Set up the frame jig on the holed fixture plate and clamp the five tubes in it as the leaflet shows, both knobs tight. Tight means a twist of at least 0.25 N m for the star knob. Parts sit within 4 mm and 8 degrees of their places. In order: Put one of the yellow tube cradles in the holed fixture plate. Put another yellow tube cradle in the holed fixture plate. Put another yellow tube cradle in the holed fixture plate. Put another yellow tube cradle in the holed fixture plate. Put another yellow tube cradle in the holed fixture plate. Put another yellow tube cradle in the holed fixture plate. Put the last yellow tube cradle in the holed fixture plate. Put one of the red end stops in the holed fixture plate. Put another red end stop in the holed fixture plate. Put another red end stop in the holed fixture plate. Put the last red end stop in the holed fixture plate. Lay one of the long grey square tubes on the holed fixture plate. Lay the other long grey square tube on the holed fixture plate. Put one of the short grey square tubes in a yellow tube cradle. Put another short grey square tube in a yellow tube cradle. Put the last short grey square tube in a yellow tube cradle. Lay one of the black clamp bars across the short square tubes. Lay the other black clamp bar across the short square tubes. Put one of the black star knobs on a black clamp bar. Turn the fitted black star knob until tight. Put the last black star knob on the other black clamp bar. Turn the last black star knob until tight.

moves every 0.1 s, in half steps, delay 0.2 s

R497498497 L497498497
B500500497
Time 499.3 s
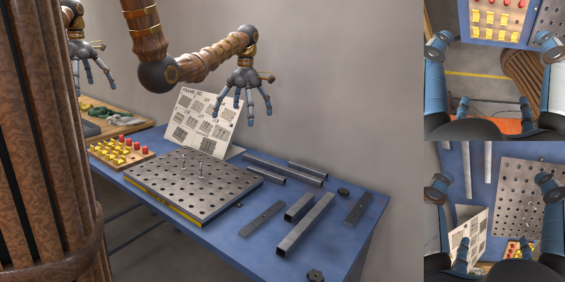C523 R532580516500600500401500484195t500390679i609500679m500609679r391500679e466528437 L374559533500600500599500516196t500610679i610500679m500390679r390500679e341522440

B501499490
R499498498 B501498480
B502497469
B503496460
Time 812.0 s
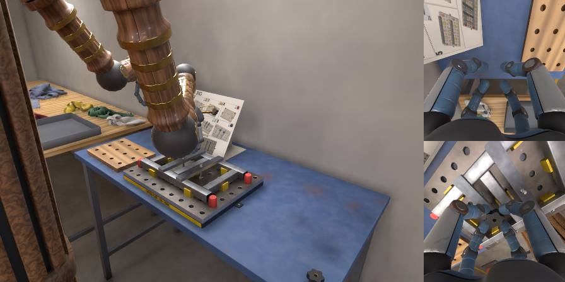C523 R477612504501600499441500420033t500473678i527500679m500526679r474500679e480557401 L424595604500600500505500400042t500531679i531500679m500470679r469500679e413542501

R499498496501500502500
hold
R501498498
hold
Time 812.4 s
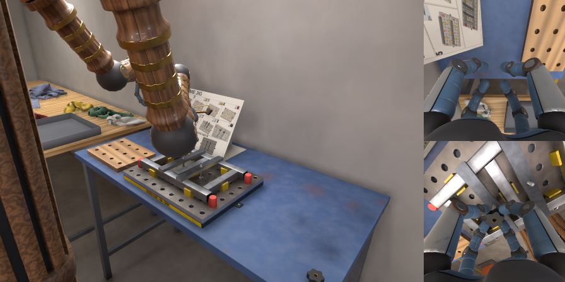C523 R473613505500600500444500417033t500473678i527500679m500526679r474500679e479557401 L424595604500600500505500400042t500531679i531500679m500470679r469500679e413542501

R501498498
R503498497
hold
R501498496
hold
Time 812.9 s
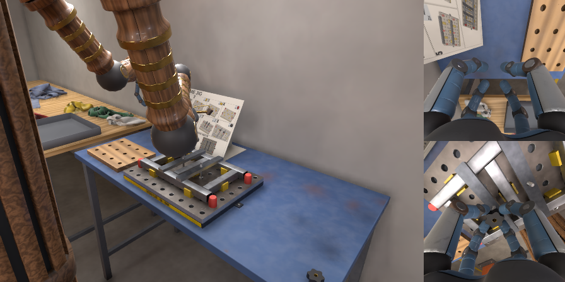C523 R473613505500600500443500418033t500473678i527500679m500526679r474500679e479557401 L424595604500600500505500400042t500531679i531500679m500470679r469500679e413542501

hold
R499506498
R502514499
R502514499
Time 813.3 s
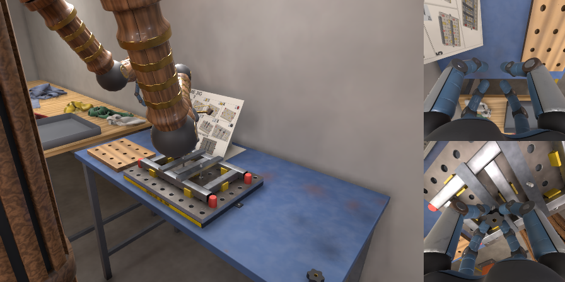C523 R474613505500600500443500418033t500473678i527500679m500526679r474500679e479557401 L424595604500600500505500400042t500531679i531500679m500470679r469500679e413542501

R501510498
R501504498
R503500497
R502498499
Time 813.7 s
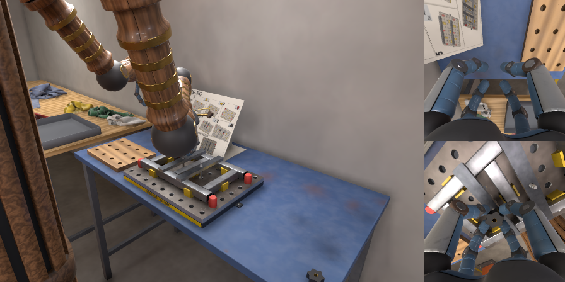C523 R474616505500600500443500418033t500473678i527500679m500526679r474500679e479557401 L424595604500600500505500400042t500531679i531500679m500470679r469500679e413542501

R502500499
R500500500
R498500499m500485493r513499494
R499502496
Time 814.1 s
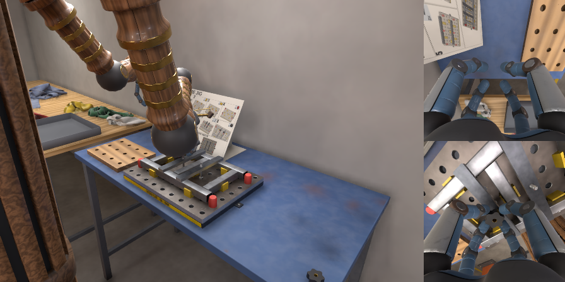C523 R474616506500600500443500418033t500474678i527500679m500527679r474500678e480557402 L424595604500600500505500400042t500531679i531500679m500470679r469500679e413542501

R501504496
R501506496
R501506496
hold
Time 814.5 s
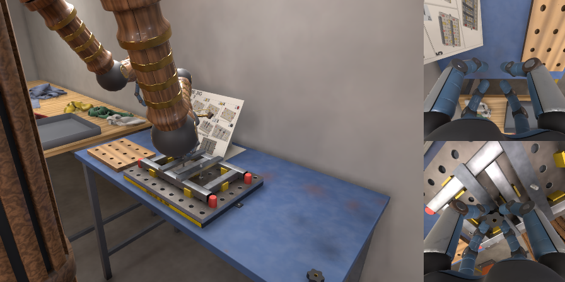C523 R474617506500600500443500418033t500474678i527500679m500526679r474500679e480557402 L424595604500600500505500400042t500531679i531500679m500470679r469500679e413542501

hold
hold
R499504498500516500500t500513494i481500490m500481490r518499491
R499510498502536499500t501513493i480500489m500480489r519499490
R501508498502560499500i479500489m500479489
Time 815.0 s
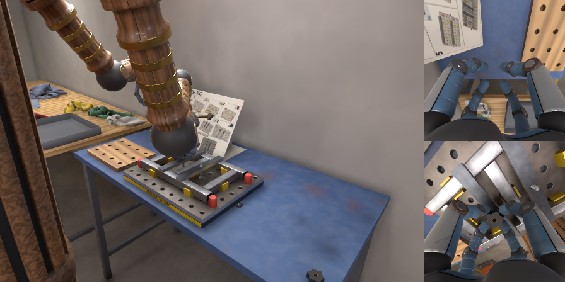C523 R474618505500600500443500418033t500474678i527500679m500526679r474500679e479557401 L424595604500600500505500400042t500531679i531500679m500470679r469500679e413542501

R501502498500582500500
R501500498500594500500
R501500498500596500500 L501498498
R501498496500594500500
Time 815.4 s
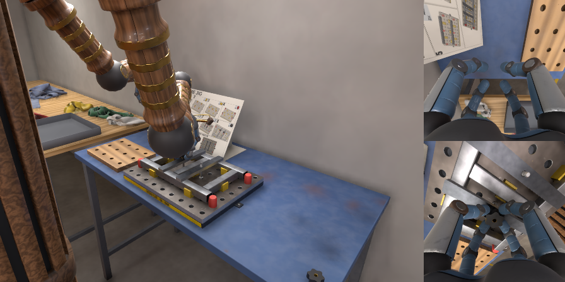C523 R474619505500600500413500450032t500474678i527499678m500526678r474500678e478558401 L424595604500600500505500400042t500531679i531500679m500470679r469500679e413542501

R501498496502594499500
R501500496502594499500
R501500496500594500500i480502490m498480490r519497491
R501498496500594500500
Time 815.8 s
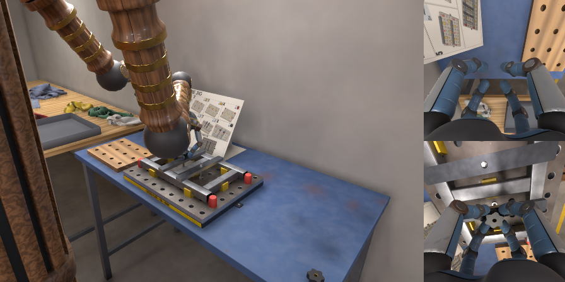C523 R474619505500600500402500522032t500474678i527499678m501526678r474500678e475558401 L425596604500600500505500400042t500531679i531500679m500470679r469500679e413542501

R501498496500594500500
R499500496500594500500
R499500496500594500500
R499500496500594500500
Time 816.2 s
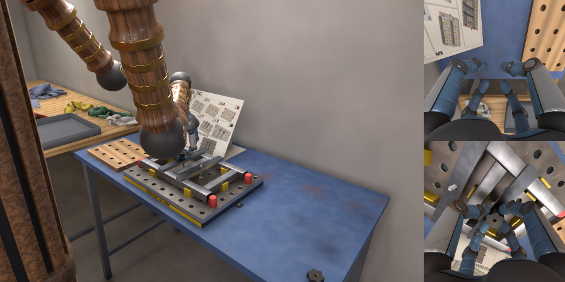C523 R474619505500600500450500586033t500474678i527500678m500526679r474500679e472558401 L424596604500600500505500400042t500531679i531500679m500470679r469500679e413542501

R499500496501594502500
R499500496501594502500
R499500496500594500500
R499500496500594500500
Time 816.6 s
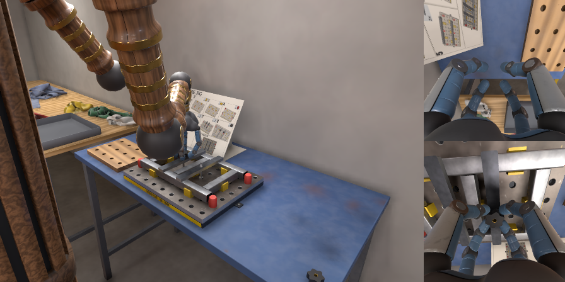C523 R474619505500600500512500599033t500474678i527500678m500526679r474500679e471558401 L425595604500600500505500400042t500531679i531500679m500470679r469500679e414542501

R499500496500594500500
R499500498500594500500
R499500498500594500500
R499498498502594501500
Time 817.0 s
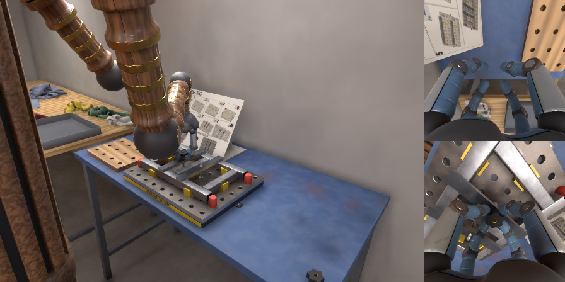C523 R474619505500600500581500559033t500474678i527500678m500526679r474500679e469558401 L425596604500600500505500400042t500531679i531500679m500470679r469500679e413542501

R499498498502596501500
R499500498500596500500
R499500498500594500500
R499498498502594499500i480500490m500479489r519498490
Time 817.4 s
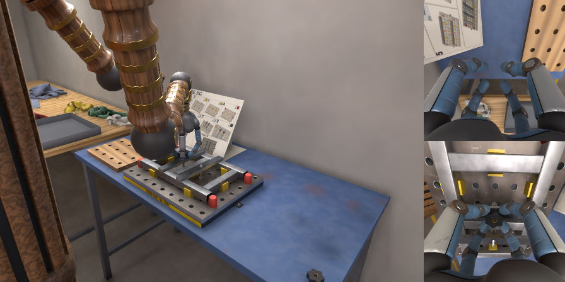C523 R474619505500600500600500498033t500474678i527500678m500526679r474500679e468559401 L425595604500600500505500400042t500531679i531500679m500470679r469500679e413542501

R499500498502594499500i481500491m500480490
R499500498500594500500t500506497i491500496m500490495r509499496
R499500498500594500500t500499500i500501500m499500500r500500501
R500500500502574499500i501501500m499501500r499500500
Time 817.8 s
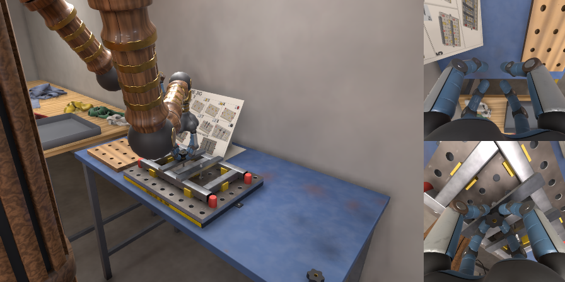C523 R474619505500600500573500432033t500474678i527500678m500526679r474500679e466559401 L425595604500600500505500400042t500531679i531500679m500470679r469500679e413542501

R499500498502534499500t500499500i501501500m499501500r498499500
R501500498500488500500t500498500i502500499m499501499r498499499
R501498498500442500500t500496500i503500500m500503500r497499500
R501496498500416500500i503500500m500504500r497500500
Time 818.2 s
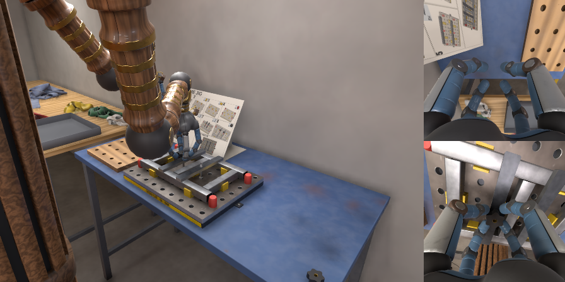C523 R474620505500600500529500404036t500472678i529500679m500529679r472500679e465559401 L425596604500600500505500400042t500531679i531500679m500470679r469500679e413542501

R499496496500408500500t500499500
R499498496500406500500t500499500r497501500
R501498496500406500500i501500500m500501500
R501498498500408500500t500498501i501500500
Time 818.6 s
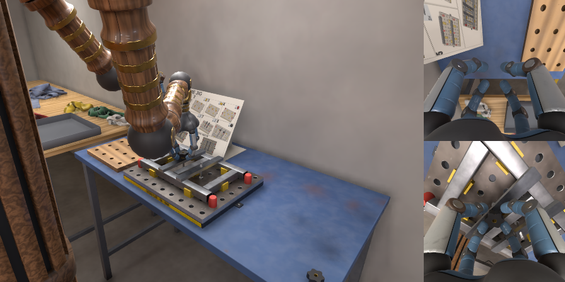C523 R474619506500600500576500435043t500469678i531500679m500532679r469499679e466559401 L425595604500600500505500400042t500531679i531500679m500470679r469500679e413542501

R501498498500408500500i501500500
R501498498500408500500
R499496496500408500500
R499496496500408500500
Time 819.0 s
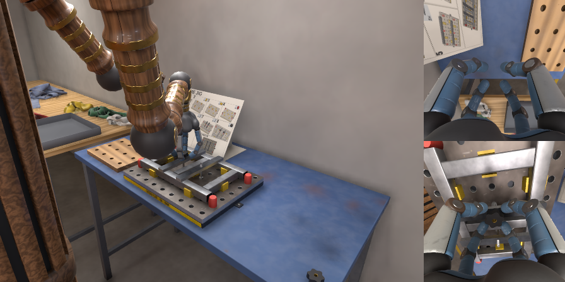C523 R474619505500600500600500502046t500467679i532500679m499533679r467500679e468559401 L425595604500600500505500400042t500531679i531500679m500470679r469500679e413542501

R499498496500406500500
R501498498500406500500
R501498498500408500500
R499498498498408501500
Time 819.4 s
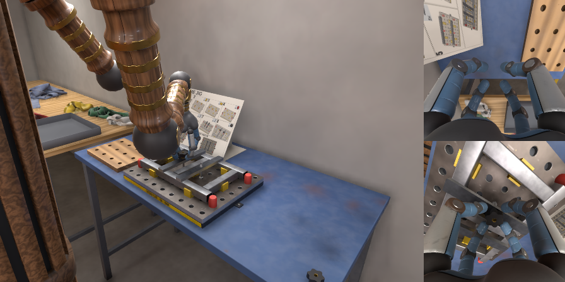C523 R474619505500600501567499574046t500467679i533500679m499533679r467500679e470559401 L425595604500600500505500400042t500531679i531500679m500470679r469500679e413542501

R499498498498408501500
R499498498500408500500
R501498496500408500500
R501498496500408500500
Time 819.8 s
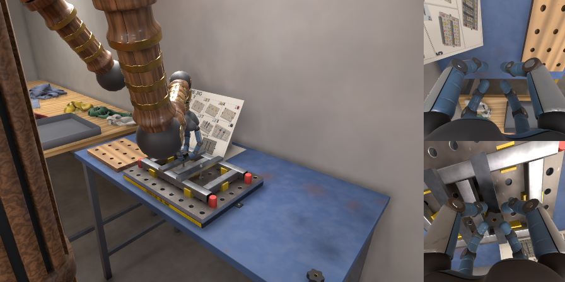C523 R474619505500600500510500599046t500467679i533500679m499533679r467500679e471558401 L425595604500600500505500400042t500531679i531500679m500470679r469500679e413542501

R501498498500408500500
R499498498500406500500
R499498498500406500500
R499500496500408500500
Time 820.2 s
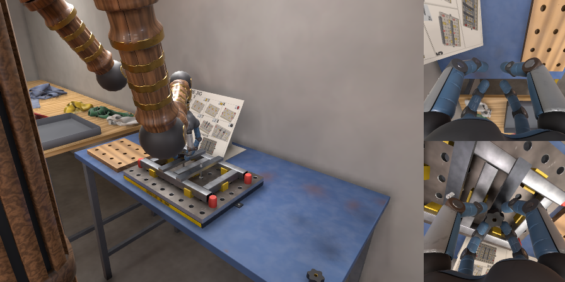C523 R474619505500600500442500582046t500467679i533500679m499533679r467500679e473558401 L425595604500600500505500400042t500531679i531500679m500470679r469500679e413542501

R499500496500408500500
R501498496500406500500
R501498498500404500500
R499498498500402500500
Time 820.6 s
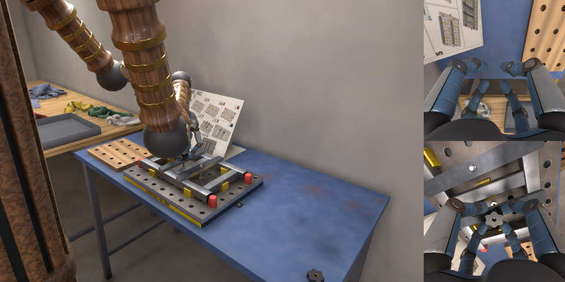C523 R474619505500600500403500522046t500467679i533500679m499533679r467500679e475558401 L425596604500600500505500400042t500531679i531500679m500470679r469500679e413542501

R499498496500402500500
R499498496501404502500
R501498498502404501500t500502500i498500500m501497500r503500500
R501498498502404499500t500505500i496500500m501495500r505500500
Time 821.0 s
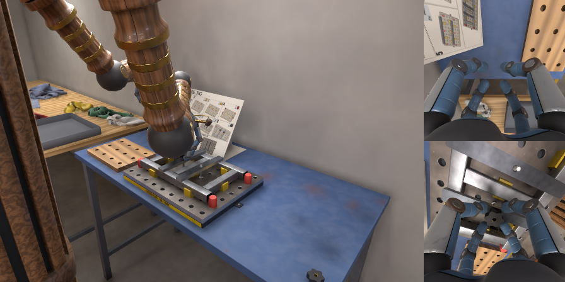C523 R474619505500600500414500449046t500467679i533500679m499533679r467500679e478558401 L425596604500600500505500400042t500531679i531500679m500470679r469500679e413542501

R501498496500404500500t500505500i496500500m500495500r505500500
R501498496500432500500t500505500i495500500m500494500r506500500
R499500498500474500500t500505500i495500500m500494500r506500500
Rt500501499i495500500m500499499r501500499
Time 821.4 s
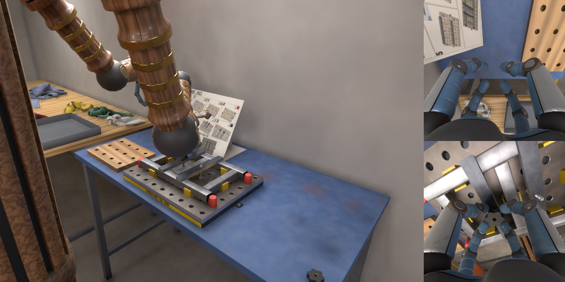C523 R474619505500600500478500402037t500472679i529500679m500529679r471500679e481557401 L425595604500600500505500400042t500531679i531500679m500470679r469500679e413542501

Rt500504498i495500498m500493497r506500497
Rt500509496i488500494m500485493r514500493
R499500496500530500500t500512494i484500491m500481490r519500491
R499498496500572500500t500510495i486500493m500483492r516500492
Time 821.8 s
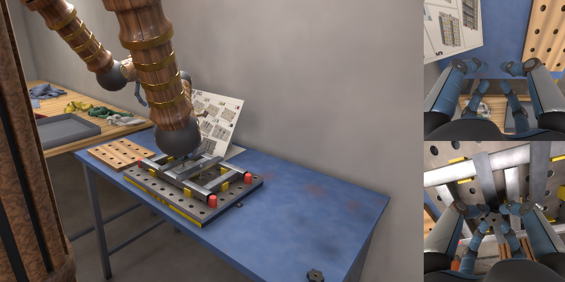C523 R474619505500600500483500401035t500473679i527500679m500528679r473500679e481557401 L425595604500600500505500400042t500531679i531500679m500470679r469500679e413542501

R499498496500592500500t500510495i486501493
R501498496502596499500t500512494i484501491m499482491r518500491
R501498498502598499500t500514493i481501489m498479489r520500489
R499498498500598500500
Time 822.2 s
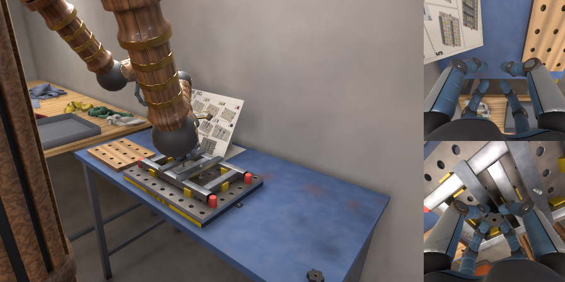C523 R474619505500600500442500419032t500474679i526499679m501526679r474500679e479557401 L425596604500600500505500400042t500531679i531500679m500470679r469500679e413542501

R499498496500598500500r520499489
R499496496500596500500i481502490r520499490
R499496498500596500500
R499498498500596500500
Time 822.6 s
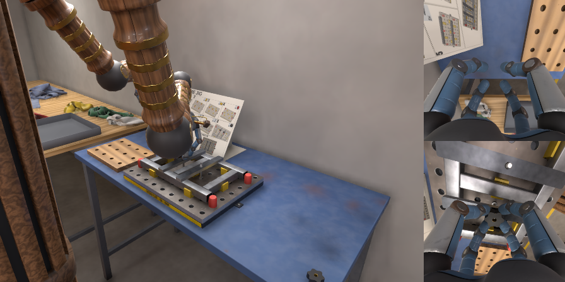C523 R474619505500600500402500481032t500474678i526499678m501526679r474500678e476558401 L425595604500600500505500400042t500531679i531500679m500470679r469500679e413542501

R499496496500594500500
R499496496500592500500
R499498498500592500500
R499496498500594500500
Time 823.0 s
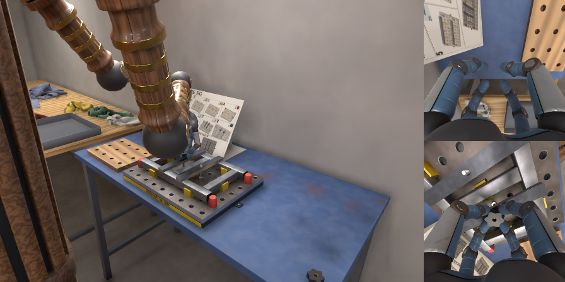C523 R474619505500600500415500553032t500474679i526500678m500526679r474500679e474558401 L425595604500600500505500400042t500531679i531500679m500470679r469500679e413542501

R499496498502594499500
R499496498502592499500
R501496498501592502500
R501496498501592502500
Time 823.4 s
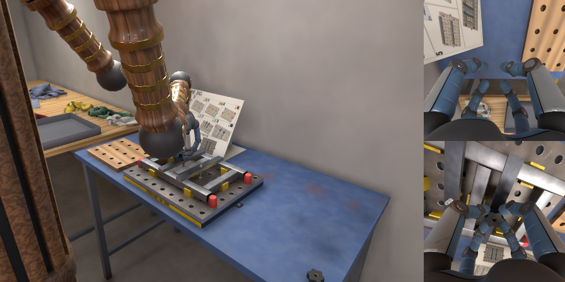C523 R474619505500600500471500596032t500474679i526500678m500526679r474500679e472558401 L425596604500600500505500400042t500531679i531500679m500470679r469500679e413542501

R499496498500592500500
R499496498500594500500
R499496498502594499500
R499496498502592499500
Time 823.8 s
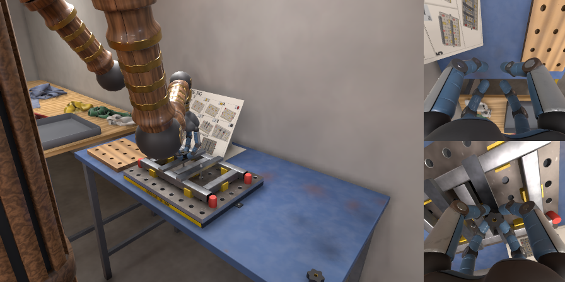C523 R474619505500600500541500591032t500474679i526500678m500526679r474500679e471558401 L424596604500600500505500400042t500531679i531500679m500470679r469500679e413542501

R499496498500592500500
R501496498500594500500
R501496498502594499500
R499496496502592499500
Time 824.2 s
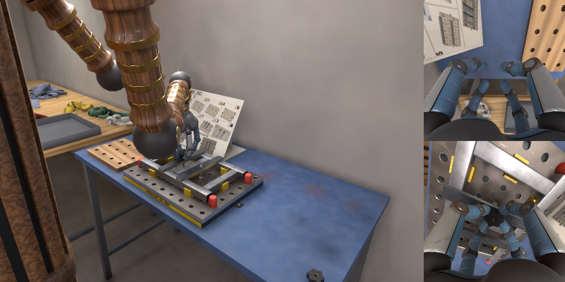C523 R474619505500600499595500532032t500474678i526500678m500526679r474500679e468558401 L425595604500600500505500400042t500531679i531500679m500470679r469500679e413542501

R501496496502592499500
R501496498502592499500
R499496498500594500500
R499496498500594500500t500509495i488502494m498486493r514499493
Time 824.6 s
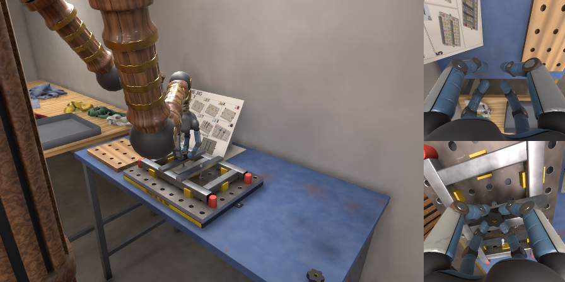C523 R474619505500600500595500470032t500474678i526500678m500526679r474500679e467559401 L425596604500600500505500400042t500531679i531500679m500470679r469500679e413542501

R501496498502592499500t500502499i497500499m500496499r503500499
R499496496502588499500t500499500i501500500m500501500r499500500
R499496496500556500500t500499500i501500500m500501500r499500500
R501498498500512500500t500498499i502500499m500501499r498500499
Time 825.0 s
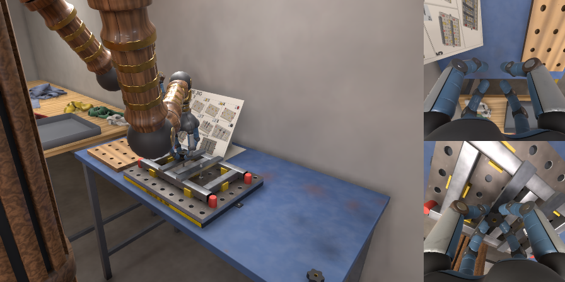C523 R474619505500600500544500410034t500473679i527500678m500527679r473500679e465559401 L425596604500600500505500400042t500531679i531500679m500470679r469500679e413542501

R501498498500464500500t500498499i502500499m500502499
R499498496500424500500t500495500i505500500m500505499r494500499
R499498496500408500500i504500501m500506500r495500500
R499500496500406500500m500504501
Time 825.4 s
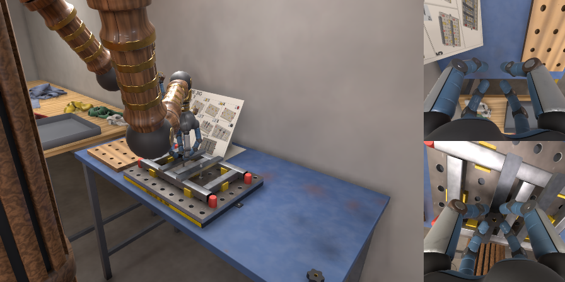C523 R474619505500600500540500408038t500471678i529500678m500529679r471500679e465559401 L425596604500600500505500400042t500531679i531500679m500470679r469500679e413542501

R501500496500408500500m500501500
R501498496500408500500
R501498498500408500500
R499498498500406500500
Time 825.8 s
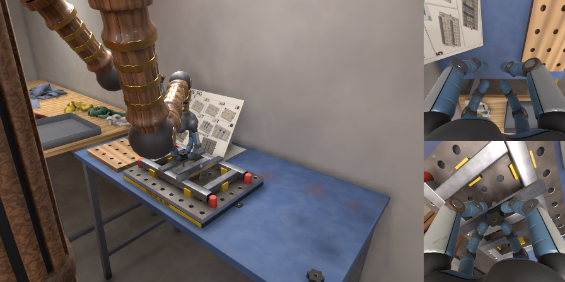C523 R474619505500600500591500458047t500467679i532500679m500534679r467500678e467559401 L425596604500600500505500400042t500531679i531500679m500470679r469500679e413542501

R499498498500406500500
R501498498500408500500
R499498496501408502500
R499498496500408500500
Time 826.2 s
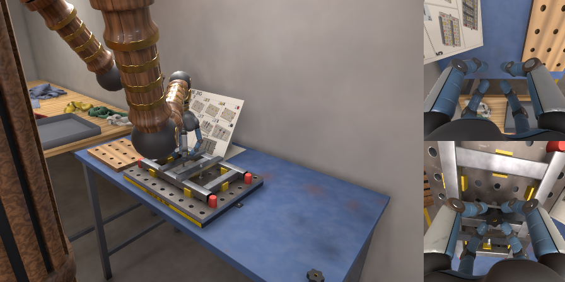C523 R474619505500600500596500529046t500467679i532500679m500533679r467500678e469559401 L425596604500600500505500400042t500531679i531500679m500470679r469500679e413542501

R501500498500408500500
R501500498500408500500
R499498498500408500500
R499498498500408500500
